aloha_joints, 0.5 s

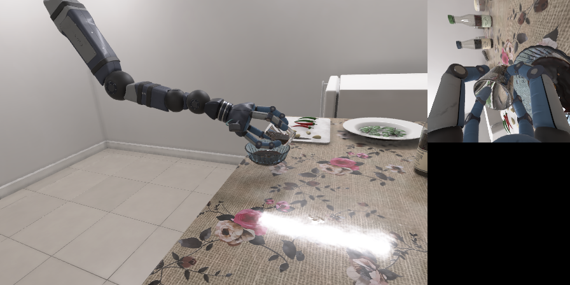R joints -8 22 63 0 -16 -135, 651 94 93, 93 13 -35, -35 66 -66, 49, tips 0 -34 146, 32 0 147, 0 32 146, -32 0 146. Torso joints 370. Camera 789 -599 334, -42 84 -35, 90 42 -7
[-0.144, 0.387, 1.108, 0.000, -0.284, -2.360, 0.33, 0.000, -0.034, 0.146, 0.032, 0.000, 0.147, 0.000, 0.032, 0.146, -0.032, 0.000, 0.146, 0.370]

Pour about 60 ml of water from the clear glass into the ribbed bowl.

[-0.142, 0.496, 1.147, -0.003, -0.678, -2.357, 0.23, 0.000, -0.023, 0.143, 0.015, 0.000, 0.141, 0.000, 0.017, 0.141, -0.016, -0.003, 0.141, 0.370]
